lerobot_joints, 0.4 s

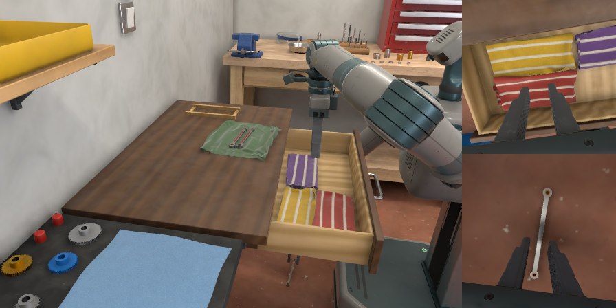R joints 28 30 -77 66 -130 47 -42, 454 -232 72, 2 12 -99, 99 -11 0, 30. L joints 135 47 -104 121 127 -94 70, 428 230 881, -3 2 -100, -1 -100 -2, 30. Torso joints 376. Base. Camera 461 1190 1333, 19 -88 -45, -98 -21 1
{"right_j1.pos": 28.0, "right_j2.pos": 30.4, "right_j3.pos": -77.4, "right_j4.pos": 66.3, "right_j5.pos": -129.9, "right_j6.pos": 46.7, "right_j7.pos": -41.7, "right_grip.pos": 23, "left_j1.pos": 135.1, "left_j2.pos": 47.4, "left_j3.pos": -103.8, "left_j4.pos": 121.1, "left_j5.pos": 127.1, "left_j6.pos": -93.9, "left_j7.pos": 70.4, "left_grip.pos": 24, "t1.pos": 375.9, "forward.pos": 0.0, "left.pos": 0.0, "turn_left.pos": 0.0}

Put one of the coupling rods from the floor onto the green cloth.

{"right_j1.pos": 28.0, "right_j2.pos": 29.5, "right_j3.pos": -77.4, "right_j4.pos": 64.6, "right_j5.pos": -129.4, "right_j6.pos": 46.1, "right_j7.pos": -42.5, "right_grip.pos": 23, "left_j1.pos": 135.1, "left_j2.pos": 47.4, "left_j3.pos": -103.8, "left_j4.pos": 121.1, "left_j5.pos": 127.1, "left_j6.pos": -93.9, "left_j7.pos": 70.4, "left_grip.pos": 24, "t1.pos": 375.9, "forward.pos": 0.0, "left.pos": -0.1, "turn_left.pos": 0.0}
